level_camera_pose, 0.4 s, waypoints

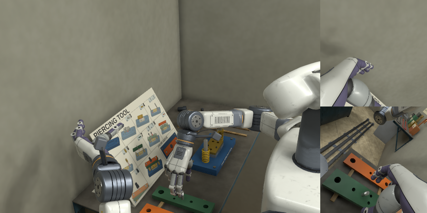R 33 730 850, 0 100 0, -48 1 -88, 67, tips 15 6 125, 24 88 126, 6 89 125, -10 40 66, -21 39 59. L -194 437 772, 21 -13 97, 98 -2 -22, 96, tips 15 12 123, 21 -106 124, 4 -106 125, -13 -107 122, -28 -104 102. Base. Camera 1632, -3 45 89, 100 6 0
R508683463500600500452501412067t500500500i500500500m500500500r500500500l500500500 L451609443521487597598498478096t500500500i500500500m500500500r500500500l500500500 B500500500

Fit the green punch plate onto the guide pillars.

R508698462500600500452500412067m500500501 L452609443
